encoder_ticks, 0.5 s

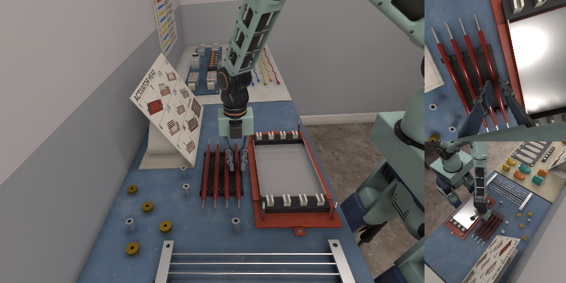R joints -3 46 -30 114 44 31 33, 438 -162 38, 0 0 -100, -100 1 0, 20. Torso joints 403. Base. Camera 450 459 564, 8 -82 -57, -100 -4 -8
2017,2575,1711,3346,2543,2405,2422,20,403,0,0,2048

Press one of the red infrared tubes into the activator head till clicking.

2021,2579,1715,3345,2547,2400,2418,0,403,0,0,2048
